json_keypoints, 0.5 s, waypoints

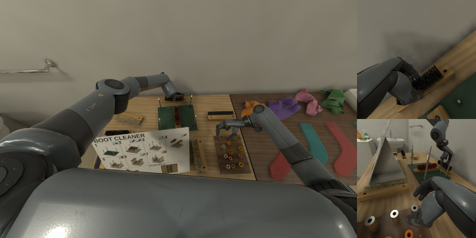R 403 -239 79, -46 26 -85, 49 87 0, 49, tips 17 14 124, 26 79 125, 6 79 125, -13 40 67. L 695 76 44, 0 0 -100, -100 -7 0, 24, tips 17 -28 123, 25 -68 124, 6 -68 124, -13 -40 64. Base. Head 4 60. Camera 117 4 740, 50 3 -87, 7 -100 0
{"right": {"points": [458.0, -271.0, 181.2, 386.1, -269.6, 79.2, 420.1, -209.4, 79.4], "thumb": [17.1, 13.7, 123.6], "index": [26.5, 79.3, 124.7], "middle": [5.6, 79.5, 124.7], "ring": [-13.1, 40.4, 66.7]}, "left": {"points": [695.4, 75.7, 163.8, 673.7, 74.3, 43.8, 717.2, 77.1, 43.8], "thumb": [16.8, -27.8, 123.0], "index": [25.5, -68.1, 124.1], "middle": [5.6, -68.0, 124.3], "ring": [-13.2, -40.2, 63.8]}, "base": [0.0, 0.0, 0.000], "head": [0.070, 1.048]}

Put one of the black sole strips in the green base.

{"right": {"points": [457.7, -270.9, 181.4, 385.7, -269.7, 79.3, 420.0, -209.1, 79.6], "thumb": [17.2, 13.8, 123.6], "index": [26.5, 79.4, 124.7], "middle": [5.6, 79.1, 124.6], "ring": [-13.3, 40.5, 66.0]}, "left": {"points": [692.3, 75.3, 262.4, 678.7, 71.6, 142.4, 706.8, 78.7, 142.5], "thumb": [20.9, -61.8, 108.5], "index": [23.5, -49.1, 118.4], "middle": [5.6, -49.9, 116.3], "ring": [-13.2, -40.7, 58.3]}}
